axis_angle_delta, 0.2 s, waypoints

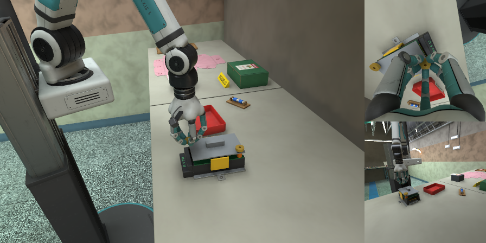R 327 -291 124, 0 0 -100, 19 98 0, 21, tips 0 -19 147, 17 -6 146, 11 15 146, -10 15 146, -17 -5 146. Base. Camera 63 -825 555, 36 77 -52, 88 -47 -9

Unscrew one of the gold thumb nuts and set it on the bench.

position: -1.6 -2.0 -0.8; rotation: 0.00 0.00 -1.00 24.2; gripper: 0.6; thumb: 0.0 1.1 -0.6; index: -1.2 0.4 -0.6; middle: -0.8 -1.2 -0.7; ring: 0.7 -1.5 -0.9; little: 1.4 0.6 -0.8
base: 0.0 0.0 0.0
